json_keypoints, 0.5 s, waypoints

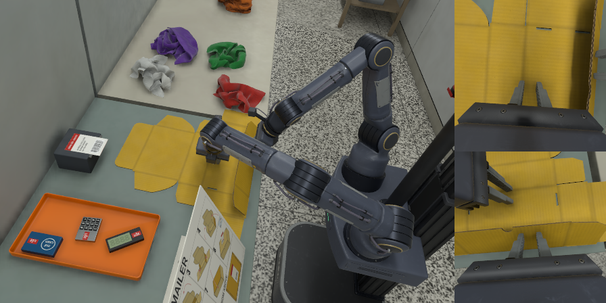R 506 -44 51, 41 1 -91, 1 -100 -1, 25. L 621 9 17, 2 -35 -94, -100 -1 -1, 24. Base. Camera 515 831 958, 5 -68 -73, -97 -20 11
{"right": {"points": [456.5, -45.3, 159.9, 506.0, -21.3, 50.8, 506.6, -66.7, 50.6]}, "left": {"points": [619.5, 51.1, 129.8, 599.4, 8.8, 17.1, 643.5, 9.4, 17.7]}, "base": [0.0, 0.0, 0.000]}

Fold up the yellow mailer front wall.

{"right": {"points": [395.6, -58.6, 171.0, 443.8, -34.7, 61.4, 444.7, -80.1, 61.3]}, "left": {"points": [619.0, 48.8, 115.8, 596.7, 7.9, 3.0, 641.4, 8.2, 2.9]}, "base": [0.1, -0.2, 0.000]}
